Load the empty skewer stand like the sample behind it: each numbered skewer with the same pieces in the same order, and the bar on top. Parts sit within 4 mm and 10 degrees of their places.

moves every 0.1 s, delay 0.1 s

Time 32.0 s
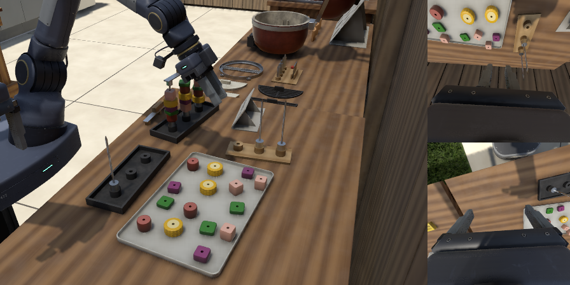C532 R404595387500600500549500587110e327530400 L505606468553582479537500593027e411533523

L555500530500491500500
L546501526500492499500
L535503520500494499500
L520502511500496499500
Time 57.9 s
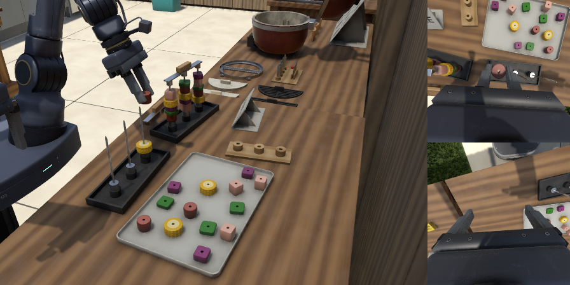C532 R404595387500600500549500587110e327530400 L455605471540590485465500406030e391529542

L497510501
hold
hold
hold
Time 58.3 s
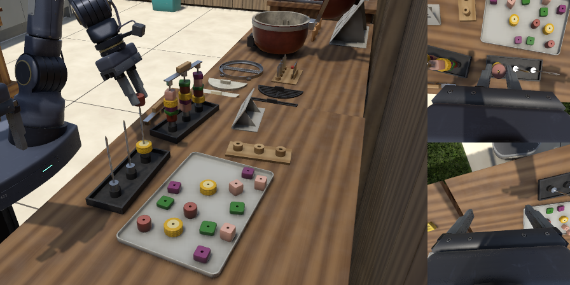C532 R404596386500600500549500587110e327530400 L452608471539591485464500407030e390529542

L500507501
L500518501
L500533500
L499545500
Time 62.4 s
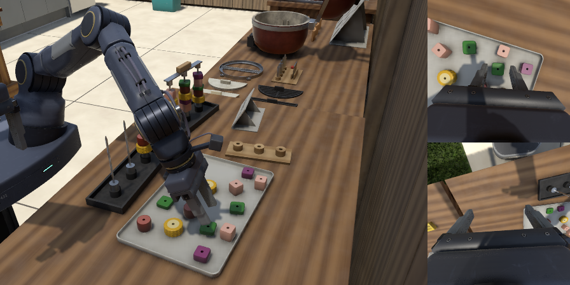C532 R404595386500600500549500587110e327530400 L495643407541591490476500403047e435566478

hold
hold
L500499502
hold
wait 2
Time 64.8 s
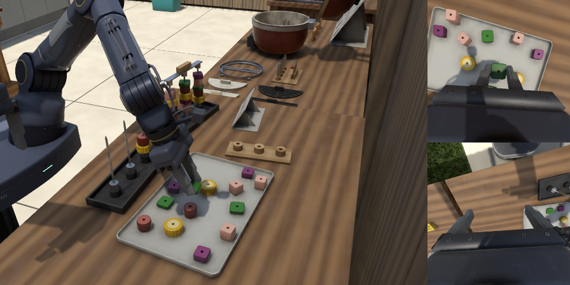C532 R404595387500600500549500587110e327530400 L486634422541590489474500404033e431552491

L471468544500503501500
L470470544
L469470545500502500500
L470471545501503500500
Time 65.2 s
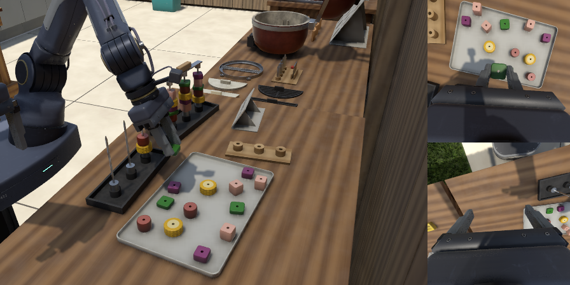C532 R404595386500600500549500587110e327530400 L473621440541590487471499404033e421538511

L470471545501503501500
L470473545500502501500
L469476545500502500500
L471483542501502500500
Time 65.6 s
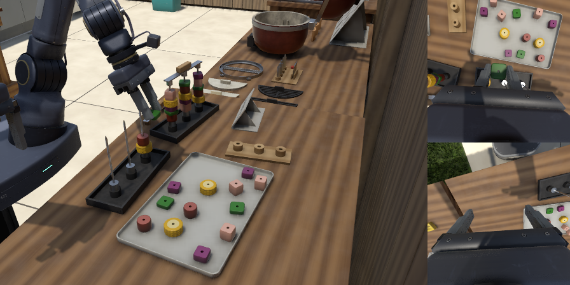C532 R404596386500600500549500587110e327530400 L461609459540590485467499406033e405530531

L476492534501502501500
L486503521
L494511508
L499509502
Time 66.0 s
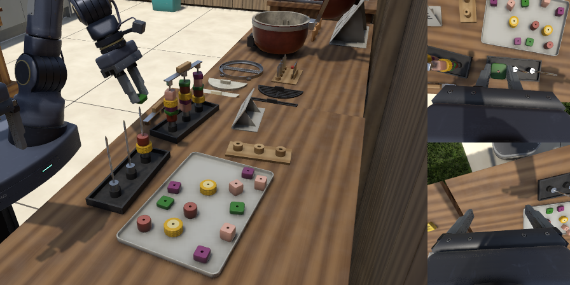C532 R404595387500600500549500587110e327530400 L453607471540591485465500406033e390529542

hold
hold
hold
L499500500
L498503499
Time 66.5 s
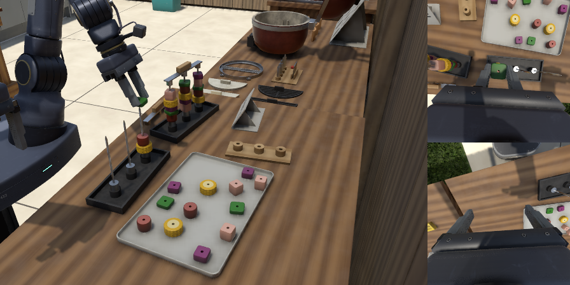C532 R404595387500600500549500587110e327530400 L453609471539591485465500406033e390529542

L498509499
L499516500
L500526501
L499534501
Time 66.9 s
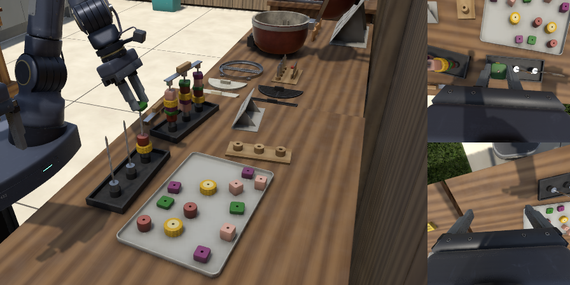C532 R404595387500600500549500587110e327530400 L453613471539591485465500406033e392529541

L499536501
L499535501
L498525500
L498513500
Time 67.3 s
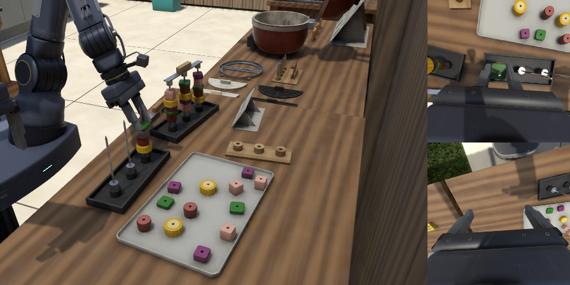C532 R404595387500600500549500587110e327530400 L453628471539591485465500406033e399530536

L499504501
hold
hold
L499499500
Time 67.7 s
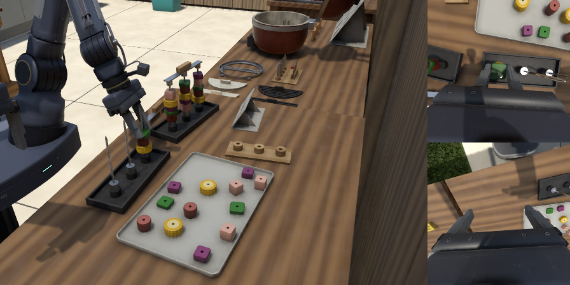C532 R404595387500600500549500587110e327530400 L453632471539591485465500406033e401530535

L499499500500501500512
hold
hold
hold
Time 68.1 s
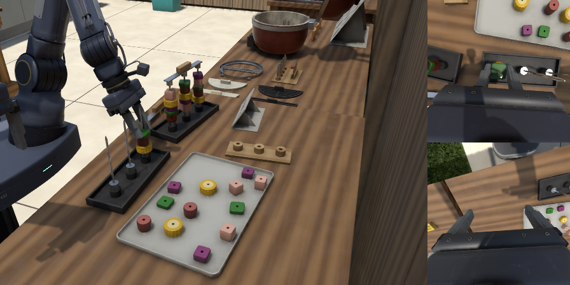C532 R404595387500600500549500587110e327530400 L453632471539591485464500407037e401530535

L500498500
L503486499500498500500
L508475496500496500500
L522474489500492500500
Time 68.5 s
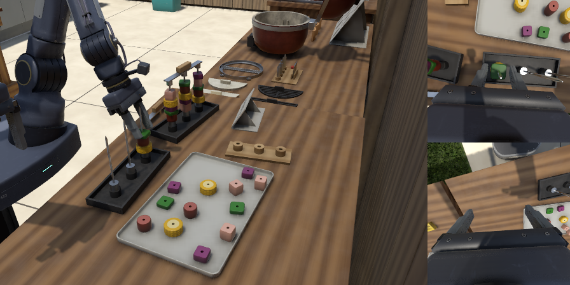C532 R404595387500600500549500587110e327530400 L453631471539591485464500407045e400530535

L537481481500487500495
L547496475500483500500
L551508474500481499500
L552516474500481499500
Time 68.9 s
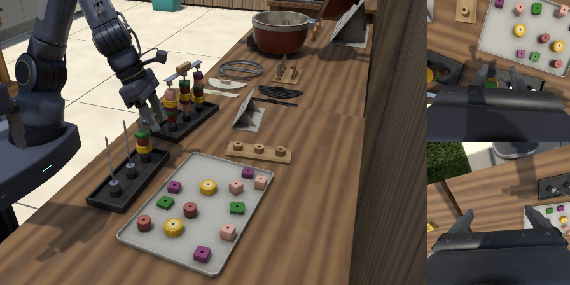C532 R404595386500600500549500587110e327530400 L467622463541591493482500402045e409532528

L551519474500481499500
L551521474500481499500
L551522474500481499500
L549523475500482499500
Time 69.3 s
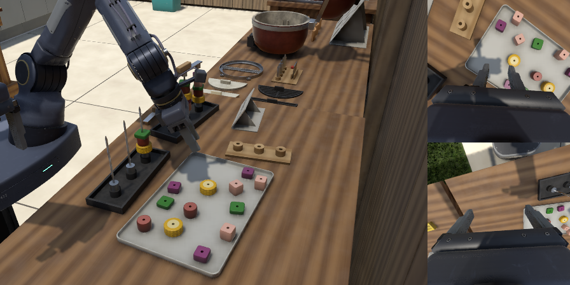C532 R404595386500600500549500587110e327530400 L490630451541591505511501401040e426543508

L546522476500483499500
L536519481499486499500
L523514489499491498500
L512508495
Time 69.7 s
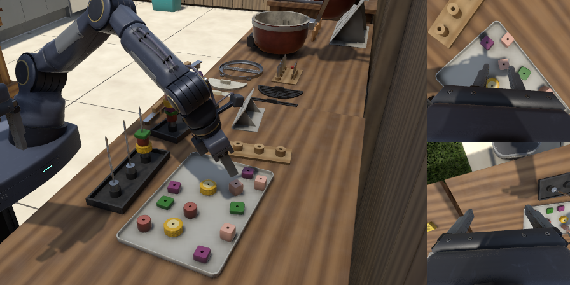C532 R404596386500600500549500587110e327530400 L507639442539591514533501406040e438561489

L503502499500499499500
L500499501
hold
L499500501500498500500
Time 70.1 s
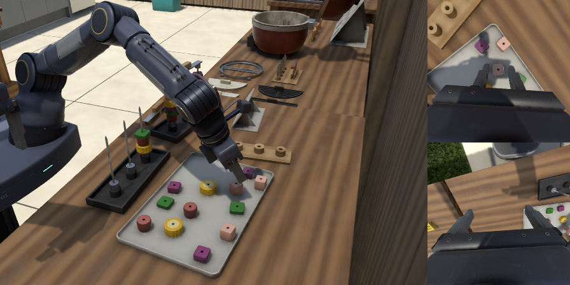C532 R404595387500600500549500587110e327530400 L512642440539591516538500408040e439565486

L499504501500488500500
L500510502500479500500
L500517502500484500500
L499522501500493500500
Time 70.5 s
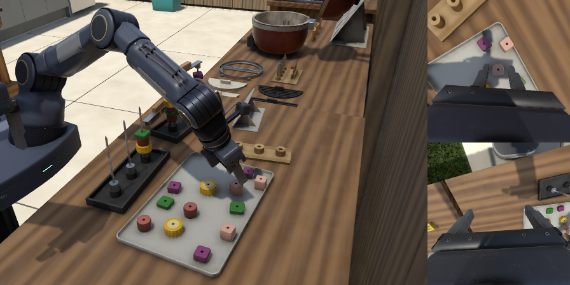C532 R404595387500600500549500587110e327530400 L512643440537591521549500413040e440569482

L499517501
L499511501500500500485
L499505501
L499503501
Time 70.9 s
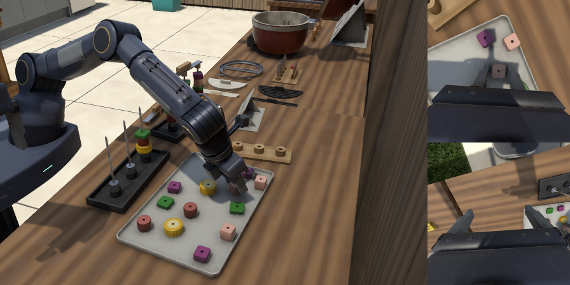C532 R404595386500600500549500587110e327530400 L512651440534591525558500419040e441573480

hold
hold
hold
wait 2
L495485503500502500500
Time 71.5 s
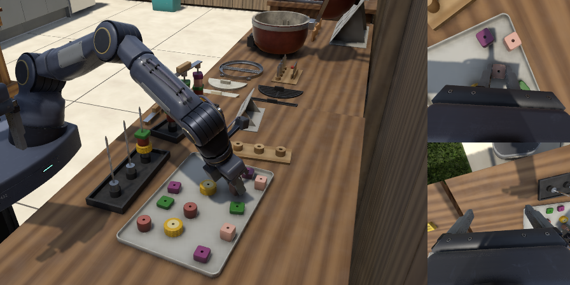C532 R404595386500600500549500587110e327530400 L512652440534591525558500419027e441574480

L489470506500505500500
L478460512500511499500
L466457518500516500500
L458458522500519500500
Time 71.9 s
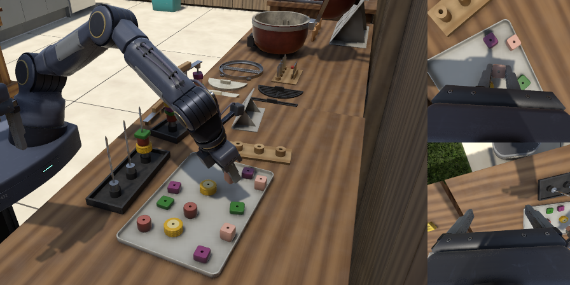C532 R404596386500600500549500587110e327530400 L507642443536591522551500414027e437563486

L456462524500521500500
L453464524500522501500
L453465525500522501500
L452466525500522501500
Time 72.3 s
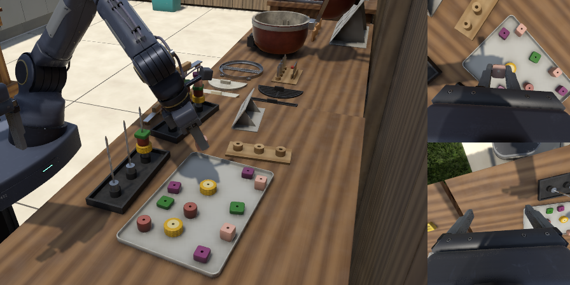C532 R404595387500600500549500587110e327530400 L489625452542590510523500403027e424541506

L452467525500522501500
L451468524500522500500
L450470525500523500500
L455479522501520501500
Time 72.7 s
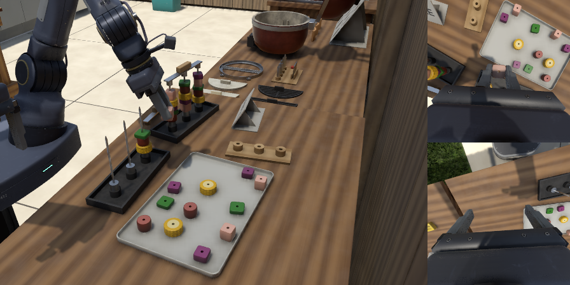C532 R404595386500600500549500587110e327530400 L468611463543590495489500401027e405531529

L463488518501517501500
L477500511500511501500
L489508505500505501500
L497508502
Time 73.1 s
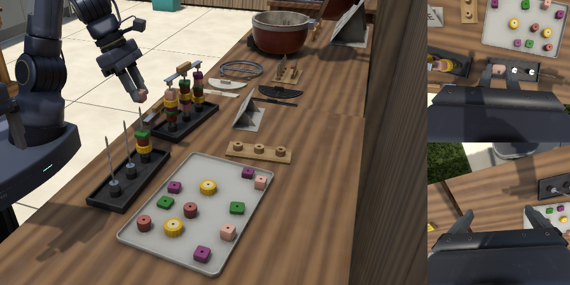C532 R404595387500600500549500587110e327530400 L453606471540590485465500406027e390529543

hold
hold
hold
L500500500
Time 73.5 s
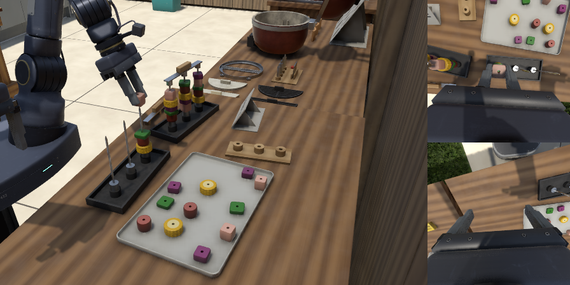C532 R404595386500600500549500587110e327530400 L452608471539591485464500407027e390529542

L501503500
L500509500
L499516500
L499523500
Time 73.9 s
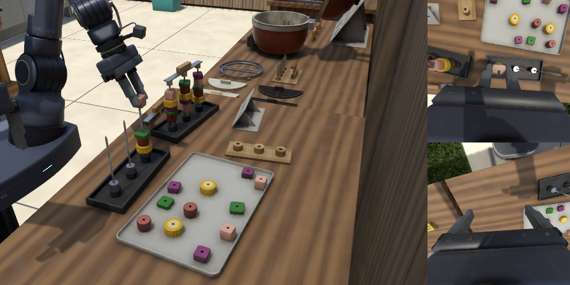C532 R404595387500600500549500587110e327530400 L453610471539591485464500407027e391529542

L499529501
L499530501
L499529500
L499520500
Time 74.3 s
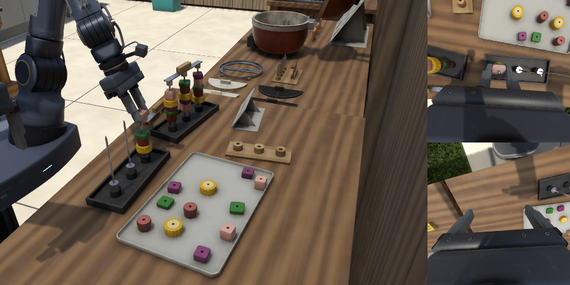C532 R404595387500600500549500587110e327530400 L453622471539591485464500407027e396529538

L499512501
L499505501
hold
hold
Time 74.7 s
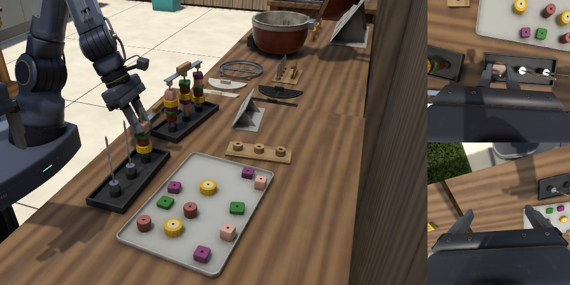C532 R404595387500600500549500587110e327530400 L453628471539591485464500407027e399530536

hold
L499499500500500500512
hold
hold
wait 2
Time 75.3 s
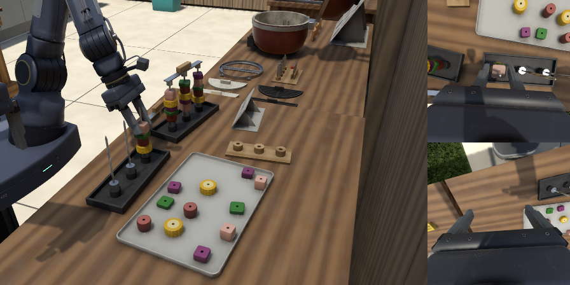C532 R404595387500600500549500587110e327530400 L453628471539591485464500407039e399530536

hold
L500490501500499500500
L501475501500497500500
L506469501500489499500
L514474500500476499500
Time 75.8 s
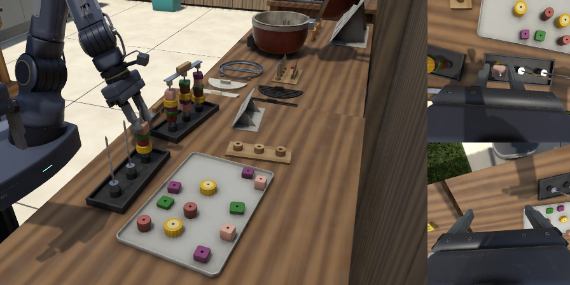C532 R404596386500600500549500587110e327530400 L453625471539591486466500406039e397529538

L521487500500463500500
L525502500500453500500
L525512499500448500500
L523514497500446500500
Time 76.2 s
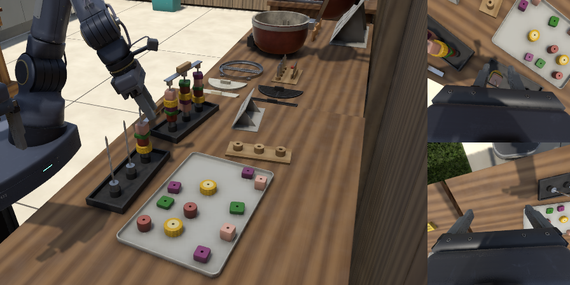C532 R404595386500600500549500587110e327530400 L461618471541591507516500401039e404530529

L519515495500446499500
L515515492500446499500
L512514489500447499500
L509514485500446500500
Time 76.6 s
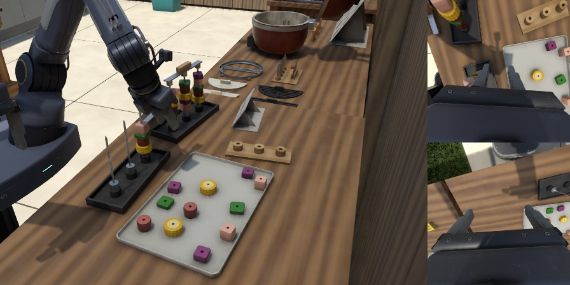C532 R404595386500600500549500587110e327530400 L470624469524591534582500442039e419537509

L506515482500447500503
L504515480500448499500
L502515476500446499500
L500514472500446500500
